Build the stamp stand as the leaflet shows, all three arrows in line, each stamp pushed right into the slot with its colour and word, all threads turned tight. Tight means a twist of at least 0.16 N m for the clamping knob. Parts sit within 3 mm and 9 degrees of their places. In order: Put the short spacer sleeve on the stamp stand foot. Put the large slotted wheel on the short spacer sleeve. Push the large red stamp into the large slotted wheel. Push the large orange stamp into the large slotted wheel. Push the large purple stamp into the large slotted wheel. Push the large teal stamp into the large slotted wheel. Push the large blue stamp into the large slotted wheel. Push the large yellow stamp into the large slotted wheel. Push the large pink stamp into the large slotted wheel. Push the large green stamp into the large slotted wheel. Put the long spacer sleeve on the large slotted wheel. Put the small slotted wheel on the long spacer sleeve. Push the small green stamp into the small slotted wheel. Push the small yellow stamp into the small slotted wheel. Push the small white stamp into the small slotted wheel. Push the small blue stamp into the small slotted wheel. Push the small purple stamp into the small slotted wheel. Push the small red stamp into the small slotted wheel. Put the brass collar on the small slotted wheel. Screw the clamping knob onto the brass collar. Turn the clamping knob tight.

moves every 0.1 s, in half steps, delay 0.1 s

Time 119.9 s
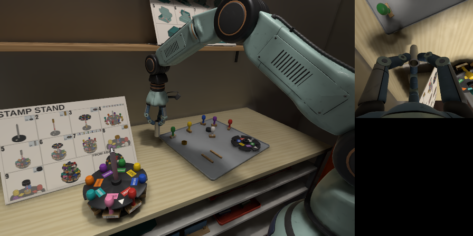C524 R476579422498600504475503403018t500484646i514509646m484509646e535483365

R478438403494498496500
R475434407
R474432409495500498500i486490492m516493492
R474428414
R473422416497500497500
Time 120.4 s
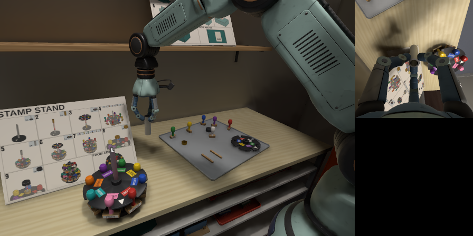C524 R470561397500600501476501403018t500484646i515508646m485509646e538470350

R468420420
R464422422
R461434414
R458450405
R460472400
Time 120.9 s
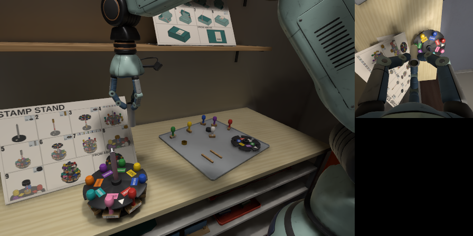C524 R460542373501600501475501403018t500484646i515508646m485510646e538465338

R463494403
R473514423
R480528446
R489530470
R495526487
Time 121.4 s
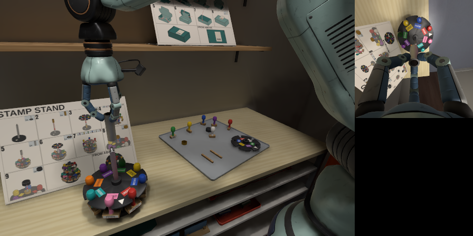C524 R453546354501600501475501403018t500484646i515508646m485510646e535466332

R499516496i485490491m515491492
hold
hold
hold
R503508501
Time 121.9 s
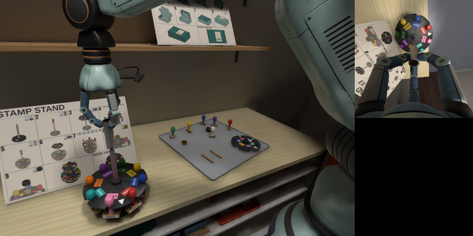C524 R453548354501600500475501403018t500484646i515508646m485509646e534466332

R503516501500498500500
R502520499
R500524500
R500528500
R500532500
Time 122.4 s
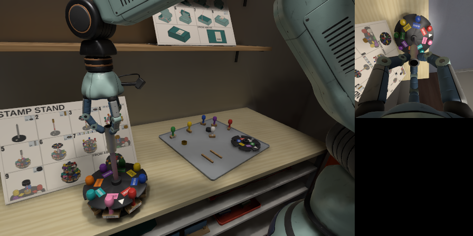C524 R453554354501600500476501403018t500484646i515508646m485509646e533467332

R500546500
R500560500
R500568500
R500568500
R500558500
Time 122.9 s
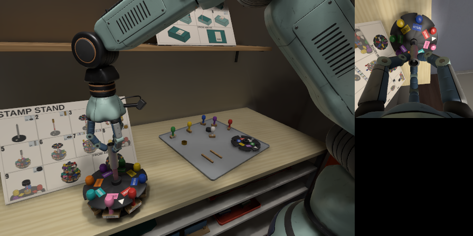C524 R453570354501600500476500403018t500484646i515508646m485509646e529471334

R500548500
R500532500
R500520500t500509496i489492493m511494494
Rt500503499i496497498m504498498
R502502499t500499500i501501500m499500500
